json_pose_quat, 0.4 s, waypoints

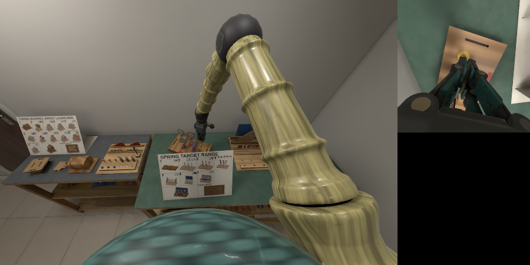R 782 -77 944, 0 0 -100, -89 45 0, 2. Base. Camera 131 -7 1666, 70 -5 -71, -8 -100 0
{"arm": {"position": [0.782, -0.077, 0.944], "rotation": [0.002, 0.524, -0.852, 0.001], "gripper": 0.002}, "base": [0.000, 0.000, 0.000]}

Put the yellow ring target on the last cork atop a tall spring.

{"arm": {"position": [0.782, -0.077, 0.943], "gripper": 0.000}}
